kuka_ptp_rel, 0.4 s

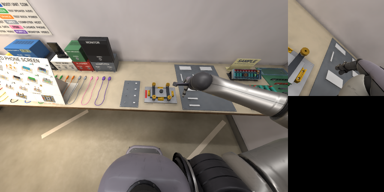R joints 134 69 44 129 61 68 -98, 463 -221 145, 0 0 -100, 95 -30 0, 81, tips 12 -10 103, 20 89 104, 5 89 105, -8 34 55. Torso joints 763. Base. Head 2 58. Camera 119 1 598, 53 2 -85, 4 -100 0

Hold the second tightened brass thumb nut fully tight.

END
